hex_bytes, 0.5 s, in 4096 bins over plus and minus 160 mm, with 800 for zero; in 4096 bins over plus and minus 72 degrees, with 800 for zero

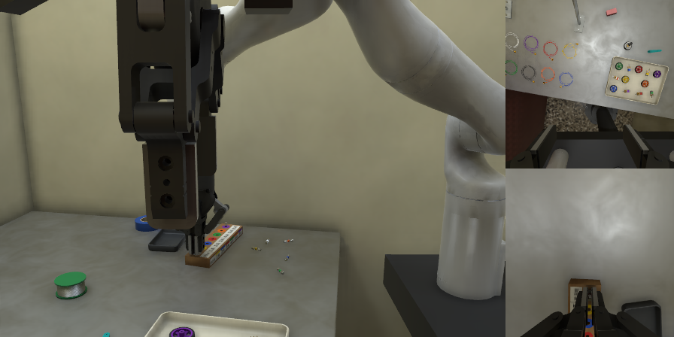R -105 322 785, 0 100 0, -96 0 27, 4. L -35 61 239, 0 100 0, 1 0 100, 85. Camera 368, 0 23 97, 100 0 0

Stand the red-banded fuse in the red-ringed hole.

80180876F800800800F36800800800800800800000
